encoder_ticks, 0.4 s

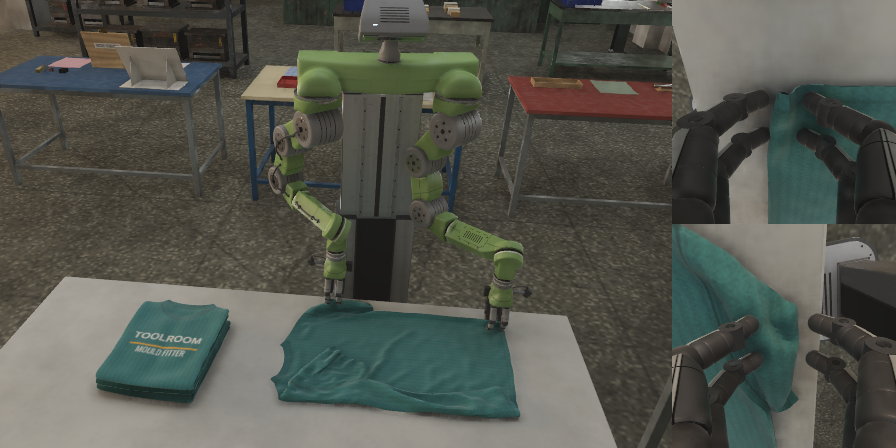R joints -33 -58 26 121 145 107 8, 167 -142 40, 1 0 -100, -99 15 -1, 40, tips 18 -28 146, 18 28 146, -18 28 147, -18 -28 147. L joints 40 -36 37 93 142 115 -85, 269 353 16, 0 -1 -100, 99 -12 0, 26, tips 18 22 146, 18 -20 147, -18 -20 147, -18 20 146. Torso joints 799. Base. Camera 1594 -169 1160, -86 2 -51, 1 100 1
1668,1388,2340,3424,3702,3269,2136,40,18,-28,146,18,28,146,-18,28,147,-18,-28,147,2501,1633,2472,3108,3663,3361,1082,26,18,22,146,18,-20,147,-18,-20,147,-18,20,146,799,0,0,2048

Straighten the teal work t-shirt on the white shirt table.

1658,1410,2318,3394,3722,3227,2150,40,18,-28,146,18,28,146,-18,28,147,-18,-28,147,2501,1634,2471,3108,3663,3361,1082,26,18,21,145,18,-19,146,-18,-20,147,-18,19,146,799,0,0,2048
